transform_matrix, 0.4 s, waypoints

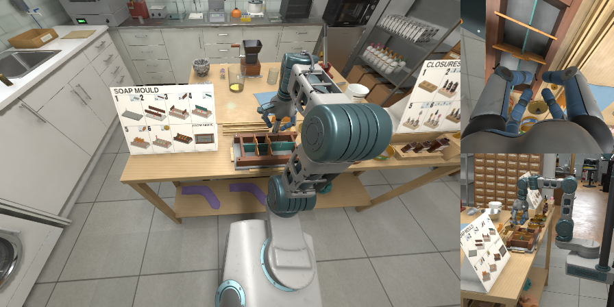R 533 47 138, 11 -4 -99, 97 -22 12, 32, tips 0 -25 157, 26 0 157, 0 26 157, -26 0 157. Base. Camera 13 174 605, 59 9 -80, 15 -99 0
matrix: 0.222 0.969 0.111 0.533 0.975 -0.219 -0.043 0.047 -0.018 0.118 -0.993 0.138; gripper: 0.032; thumb: 0.000 -0.025 0.157; index: 0.026 0.000 0.157; middle: 0.000 0.026 0.157; ring: -0.026 0.000 0.157
base: 0.000 0.000 0.000

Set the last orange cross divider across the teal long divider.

matrix: -0.282 0.930 0.237 0.604 0.954 0.298 -0.035 0.020 -0.103 0.217 -0.971 0.146; index: 0.025 0.000 0.157
